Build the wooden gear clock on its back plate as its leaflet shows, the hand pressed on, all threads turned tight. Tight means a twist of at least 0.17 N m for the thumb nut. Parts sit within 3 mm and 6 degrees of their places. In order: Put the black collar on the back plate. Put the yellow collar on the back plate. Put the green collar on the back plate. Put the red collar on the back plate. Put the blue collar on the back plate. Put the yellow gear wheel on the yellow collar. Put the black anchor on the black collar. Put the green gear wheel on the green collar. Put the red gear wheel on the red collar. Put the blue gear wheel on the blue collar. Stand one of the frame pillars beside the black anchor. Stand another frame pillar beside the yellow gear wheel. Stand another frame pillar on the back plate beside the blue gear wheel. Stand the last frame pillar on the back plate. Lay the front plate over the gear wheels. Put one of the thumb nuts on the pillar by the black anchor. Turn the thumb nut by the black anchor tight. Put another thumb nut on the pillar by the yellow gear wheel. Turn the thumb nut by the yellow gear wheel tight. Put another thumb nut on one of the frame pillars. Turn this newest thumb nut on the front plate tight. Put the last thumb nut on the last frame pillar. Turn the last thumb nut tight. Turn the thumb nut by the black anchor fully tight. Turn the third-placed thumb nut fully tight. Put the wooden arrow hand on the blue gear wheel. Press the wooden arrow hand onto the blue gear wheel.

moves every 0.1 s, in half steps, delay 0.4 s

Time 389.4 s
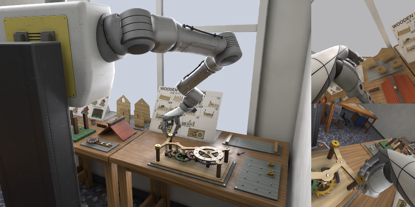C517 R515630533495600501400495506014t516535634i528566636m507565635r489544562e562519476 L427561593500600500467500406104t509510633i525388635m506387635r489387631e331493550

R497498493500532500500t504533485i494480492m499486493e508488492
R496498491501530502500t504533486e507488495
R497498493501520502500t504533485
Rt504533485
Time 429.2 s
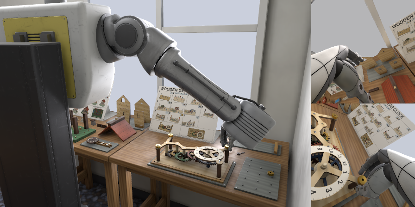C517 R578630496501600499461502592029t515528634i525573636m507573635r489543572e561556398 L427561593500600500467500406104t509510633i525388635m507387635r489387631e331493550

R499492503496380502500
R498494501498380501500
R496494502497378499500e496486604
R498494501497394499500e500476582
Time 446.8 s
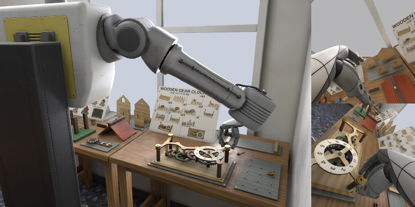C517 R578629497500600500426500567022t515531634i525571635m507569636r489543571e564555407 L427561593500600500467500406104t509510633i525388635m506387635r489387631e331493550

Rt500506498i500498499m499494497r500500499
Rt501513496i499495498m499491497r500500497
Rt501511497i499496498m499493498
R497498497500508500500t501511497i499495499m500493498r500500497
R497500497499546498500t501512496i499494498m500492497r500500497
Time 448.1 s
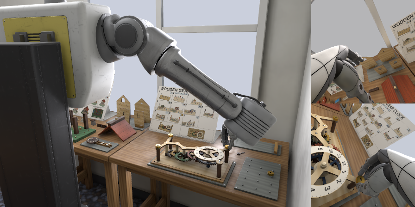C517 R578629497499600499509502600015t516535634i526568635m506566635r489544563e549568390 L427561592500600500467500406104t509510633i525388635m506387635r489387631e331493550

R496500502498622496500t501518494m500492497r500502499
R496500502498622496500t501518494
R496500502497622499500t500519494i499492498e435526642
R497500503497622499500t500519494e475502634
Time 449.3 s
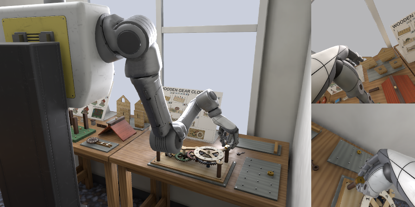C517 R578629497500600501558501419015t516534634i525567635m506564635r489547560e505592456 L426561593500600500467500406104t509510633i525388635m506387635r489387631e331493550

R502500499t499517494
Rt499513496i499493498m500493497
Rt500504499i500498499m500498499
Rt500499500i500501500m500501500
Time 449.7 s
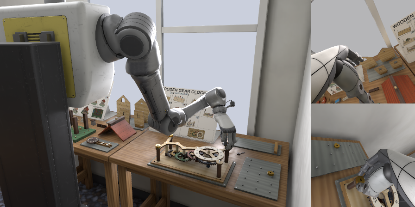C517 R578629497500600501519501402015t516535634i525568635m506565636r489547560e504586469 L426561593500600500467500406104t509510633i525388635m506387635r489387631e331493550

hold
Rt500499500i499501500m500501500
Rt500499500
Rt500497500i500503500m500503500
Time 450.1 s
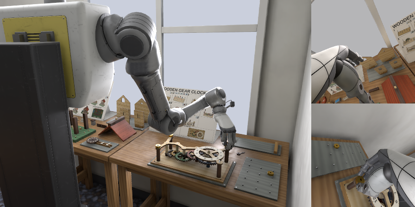C517 R578629497500600500519500402017t516534634i526568635m507566636r489547560e504586469 L426561593500600500467500406104t509510633i525388635m507387635r489387631e331493550

Rt499495500i500505500m500504500
Rt500497500i500504500m499504500
Ri500501500m500503500r500499502
R499498498500498500500r500498505
R499498498500486500500r500499506
R498498496500466500500t500499500r500499506
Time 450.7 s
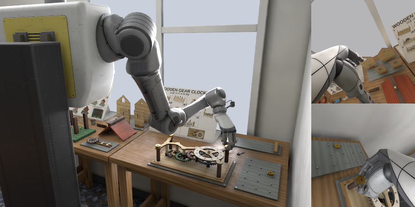C517 R578629497500600500519500402026t515530634i525573635m507571636r489547560e504586469 L427561593500600500467500406104t509510633i525388635m506387635r489387631e331493550

R498500496500432500500r500499505
R498500496500402500500r500498504
R498500496500386500500r500499503
R498498496502382499500r500499502e489544375
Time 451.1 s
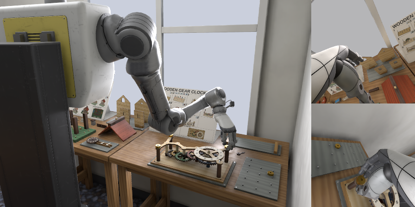C517 R578629498500600500526500403028t515529634i525573635m507573636r489545565e503587467 L427561593500600500467500406104t509510633i525388635m506387635r489387631e331493550

R500498496502382499500e529532347
R500500496503380501500e561514334
R500502496503380501500
R500500496503382501500e573478357
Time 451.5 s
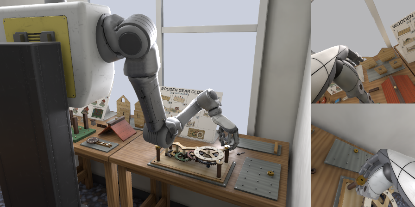C517 R578629497500600500581500441028t515528634i525573635m507573636r489544570e498597446 L426561593500600500467500406104t509510633i525388635m506387635r489387631e331493550

R499498498503382501500
R501496497503382503500
R501496497503380503500
R501496497503382503500
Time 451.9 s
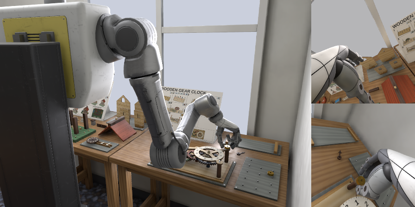C517 R578629497500600499598500520028t515528634i525573635m507573636r489543571e511597414 L427561593500600500467500406104t509510633i525388635m507387635r489387631e331493550

R501496497503382503500
R503496497502382504500e644364488
R505496496502382504500
R504494498502392504500e590412560
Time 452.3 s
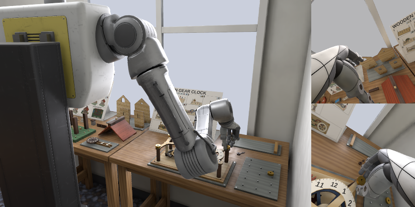C517 R578630497501600498551501586028t515528634i525573635m507573636r489543571e535581393 L427561593500600500467500406104t509510633i525388635m506387635r489387631e331493550

R503490501503430503500
R499490503502470504500
hold
hold
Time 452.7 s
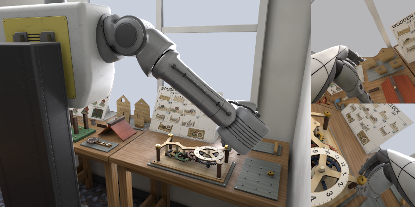C517 R578630496501600498471502596028t515528634i525573635m507573636r489543571e559558396 L427561593500600500467500406104t509510633i525388635m506387635r489387631e331493550

hold
hold
hold
hold
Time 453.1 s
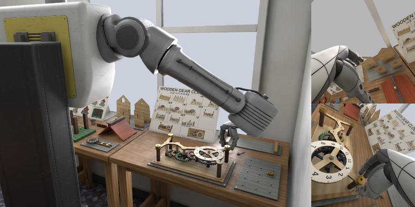C517 R578629497500600499451501587028t515528634i525573635m507573636r489543571e561556399 L427561593500600500467500406104t509510633i525388635m506387635r489387631e331493550

hold
hold
Rt500502500i501497500m500495499
Rt500503500i501495500m500494499
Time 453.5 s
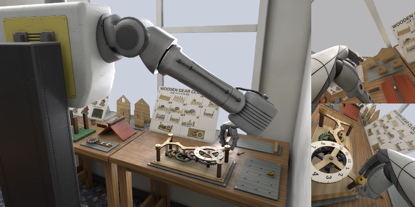C517 R578629497500600499451501587028t515528634i525573635m507573636r489543571e561556399 L427561593500600500467500406104t509510633i525388635m506387635r489387631e331493550

Ri500495500
Rt500503501i500495500m500495500
Rt500503501i499500500
Rt500503500m500501500
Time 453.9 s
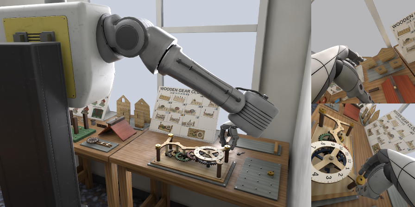C517 R578629497500600499451501587022t515530634i526570635m507568635r489543571e561556399 L427561593500600500467500406104t509510633i525388635m506387635r489387631e331493550

Ri500501500m500501500
Rt501507498i500494499m500496499r500500499
Rt501513496i499490497m500491497r500500497
Rt501518495i498488497m499489496
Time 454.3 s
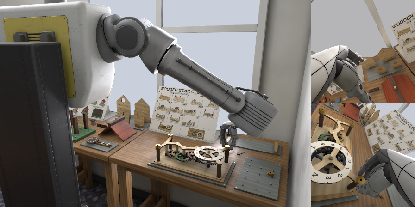C517 R578629497500600499451501587019t516532635i525570636m507567635r489543571e561556399 L427561593500600500467500406104t509510633i525388635m506387635r489387631e331493550

R497496499502506499500t501512497i499492498m500493497r500500497
R497496497504518500500t501512497r500500497
R498498496507528501500t500512497m500495498r500500497
R498498494507530501500t501512497r500500497
R496498495507530501500t501514495i498492497m499494497r500501497
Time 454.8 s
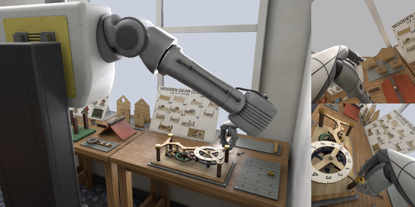C517 R578629497500600499452500588015t516534634i526567636m506564635r489543568e561556399 L427561593500600500467500406104t509510633i525388635m506387635r489387631e331493550

R497498497507532501500t500512496r500501497
R497498497504526500500t501514496m500493497r500501497
Rt501516495i498490497m500493497r500501498
Rt500514496i498491497r500501498
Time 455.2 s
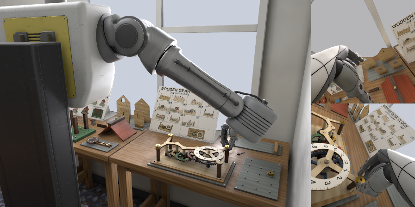C517 R578629497499600504470496595015t516534634i527567636m506565635r489544564e557559393 L427561593500600500467500406104t509510633i525388635m506387635r489387631e331493550

Rt501516495i498490497r500501499
Rt500511497i498493498m500495498r500501499
Rt500511497r500501499
Rt500511497
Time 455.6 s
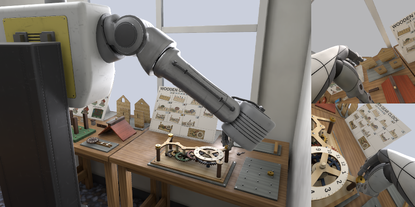C517 R578629497499600506481494598015t516534634i526568636m506565635r489546560e555561390 L427561593500600500467500406104t509510633i525388635m506387635r489387631e331493550

R497498497t500511497
Rt500511497
Rt500511497
Rt500513496i498491497m500494497
Rt500515496i498490497m500493497
Rt501521493i498487496m500490496r500500501
Rt503533486i497481493m499484492
R495498498500504500500t503537482i496478491m499482490
R495498498500524500500t504538482i496478491m499481490
R496498500500546500500t503534485i497479492m501483492r500500499
R496496500502560499500t503537482i497477490m501482491
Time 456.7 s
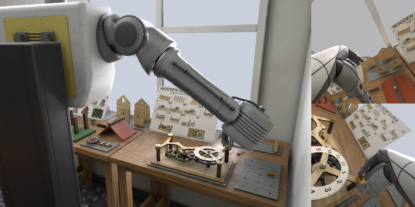C517 R578629497499600506481494598014t516535634i526567636m506565635r489546560e555561390 L427561593500600500467500406104t509510633i525388635m507387635r489387631e331493550

R496496500502560499500t503537482
R496498500502540499500t503537482i494479491
Rt503537482
R498496501t502536482i493477490m504489493
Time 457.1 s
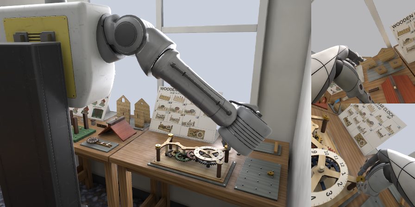C517 R578629496500600505502495600012t516536634i527566635m505563634r489546560e547569387 L427561593500600500467500406104t509510633i525388635m506387635r489387631e331493550

Rt502535482i493474489m503495497
Rt501527488i494479492m502496498
Rt500509497i498491498m499499500
Rt500499500i500498499m498500500
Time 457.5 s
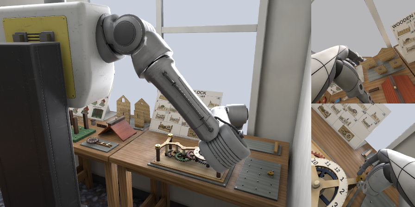C517 R578629496502600506524494597006t517538633i528568636m503554630r489546560e540575387 L427561593500600500467500406104t509510633i525388635m506387635r489387631e331493550

Rt500499500i500499499m498501500
Rt500499500i499500500m499502501
Ri499501500m499503502
Rt500498500i499502500m499509503r500499502
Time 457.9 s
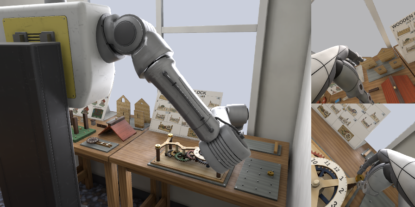C517 R578629496502600506524494597007t517538633i529569636m504554630r489546560e540575387 L427561592500600500467500406104t509510633i525388635m507387635r489387631e331493550

Rt499494500i499506499m499517504r500498505
Rt499492500i498506499m501522505r500497507
Ri498503499m504524506r500498507
Rt500498500i499499500m504512503r500499506
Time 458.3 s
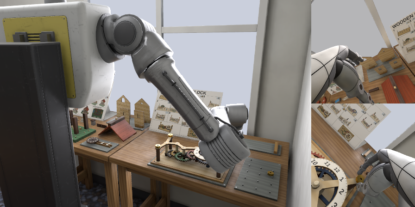C517 R578629496502600506524494597011t516535633i528571636m503554630r489546560e540575387 L427561593500600500467500406104t509510633i525388635m506387635r489387631e331493550

R498498501494500500500t500500501m503500501r500500504
R498496501488500503500m501495500
R498496501490500502500m500495500r500500501
Ri499499500m500498500r500500501
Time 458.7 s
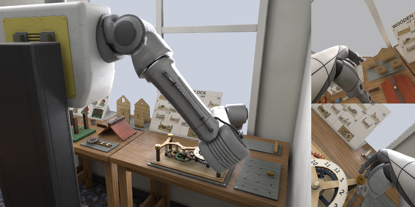C517 R578629497502600506524494597033t515528633i526575635m506579635r489543568e540576388 L427561593500600500467500406104t509510633i525388635m506387635r489387631e331493550

hold
hold
hold
R497498499
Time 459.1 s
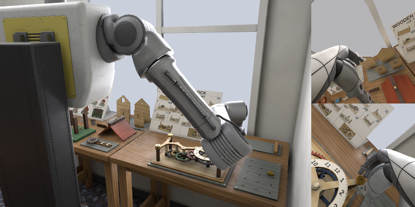C517 R578629497500600500525500597029t515528634i526573635m507573635r489543571e542575390 L427561593500600500467500406104t509510633i525388635m506387635r489387631e331493550

R497498499499500503500
hold
R497498499500500500500
hold
R497498499
Rt500502500i500499500m500498500
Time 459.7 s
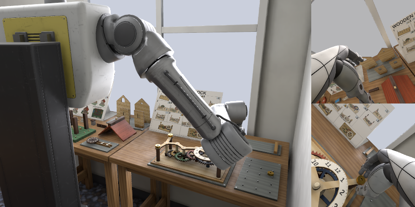C517 R578629497499600500524501597029t515528634i525573635m507573635r489543571e542574390 L427561593500600500467500406104t509510633i525388635m506387635r489387631e331493550

Rt501506500i500496500m500495500
Rm500495500
Rt501505500i500496500m500495500
R499498498t501505500i500496500m500499500
Rt500502500i500495500
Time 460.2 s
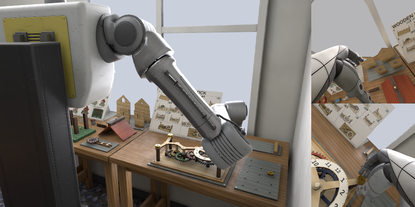C517 R577629497500600500524500597027t515529634i525573635m507572635r489543571e542575390 L427561593500600500467500406104t509510633i525388635m507387635r489387631e331493550

Rt500505498i500498499m500497498
Rt501512496i499496498m500493497r500501497
R499498498500502500500t501514495i499495498m500491497r500500497
R497498499504512498500t501513496i499494498r500500497
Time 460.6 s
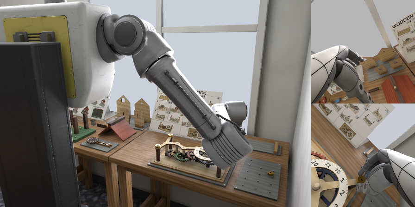C517 R578629497500600500524500597018t516534635i526568636m507570636r489543571e542574390 L427561593500600500467500406104t509510633i525388635m506387635r489387631e331493550

R497498497507522497500t501513496r500500497
R497498497509528496500t501513496m500494497r500500497
R497498497507528497500t501515495i499493498m499493497r500500497
R497498499504518498500t501516495i498492498m499492497r500501497
R497498499502508499500t501518494i498491497m499490496r500501497
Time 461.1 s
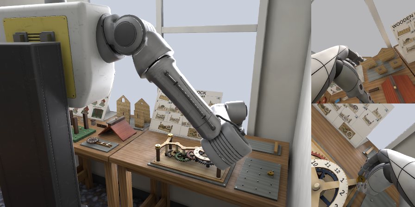C517 R578630497500600501530499596016t516535634i526568635m507567635r489543568e538577390 L427561593500600500467500406104t509510633i525388635m507387635r489387631e331493550

Rt501518494r500501497
Rt501518494r500501497
R499496498499502498500t501518494
R498496501499518498500t501518494r500501499
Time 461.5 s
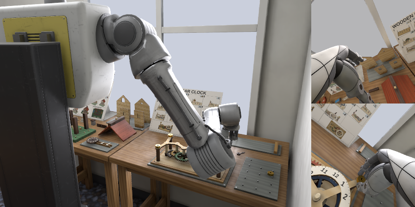C517 R577630496502600505544495590015t516536634i526568635m506567635r489544564e532582390 L427561593500600500467500406104t509510633i525388635m506387635r489387631e331493550

R498498501500534500500t501518494r500501499
R498498501502544499500t501518494m500492497
R498498501502542499500t501518494
R496498502500528500500t501518494
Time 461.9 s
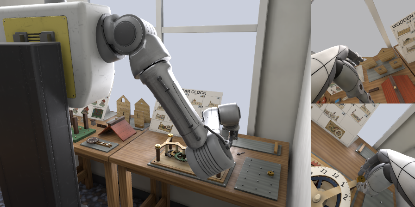C517 R577630496503600505545494589015t516536634i526568635m506567635r489545561e530584391 L427561593500600500467500406104t509510633i525388635m506387635r489387631e331493550

R496498502500512500500t501519494i498490497m500494497
Rt501519494
Rt501519494
R494498502500504500500t501519493m500495498
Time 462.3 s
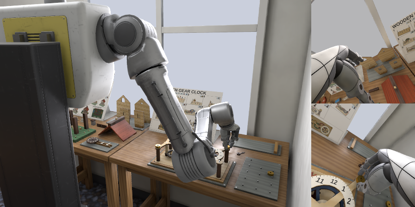C517 R578630496504600504568494573015t516535634i526569635m506565635r489546560e520591397 L427561593500600500467500406104t509510633i525388635m506387635r489387631e331493550

R494498502500516500500t501519493
R494498502502528499500t501519493
R493498505503536501500t501519493
R492498506503536501500t501519494i498489497m500496499
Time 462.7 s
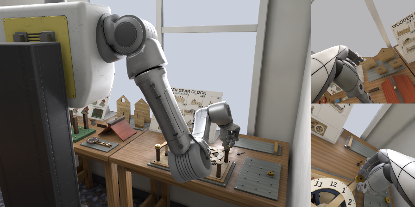C517 R578629496504600504570494571015t516535634i526569635m506565634r489546560e519591398 L427561592500600500467500406104t509510633i525388635m506387635r489387631e331493550

R492498508503524501500t501519493i497487496m501499500
Rt502520493i498489497m500496498
R491498510503504501500t502520493
Rt502520494
